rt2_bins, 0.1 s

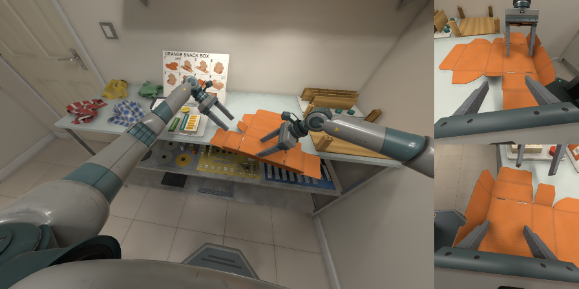R 614 -115 873, 12 56 -82, 98 -21 0, 92. L 717 57 916, -20 -78 -60, -98 15 14, 100. Base. Head 10 48. Camera 134 13 1398, 66 12 -75, 17 -98 0

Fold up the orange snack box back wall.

0 128 128 127 128 123 128 71 128 128 125 129 130 126 56 128 128 128 128 128
